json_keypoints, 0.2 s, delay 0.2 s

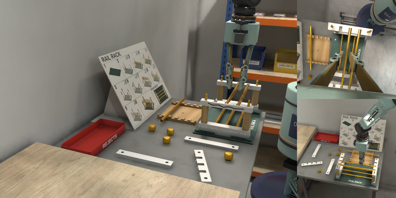R 525 -170 956, 0 -1 -100, -36 93 -1, 27. Base. Camera 1700 452 1316, -69 -65 -32, -69 72 3
{"arm": {"points": [524.9, -169.2, 1075.9, 533.4, -192.1, 956.1, 516.5, -148.3, 955.7]}, "base": [0.0, 0.0, 0.000]}

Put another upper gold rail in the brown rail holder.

{"arm": {"points": [523.5, -171.5, 1065.3, 531.9, -193.5, 945.3, 515.0, -149.7, 945.3]}, "base": [0.0, 0.3, 0.000]}
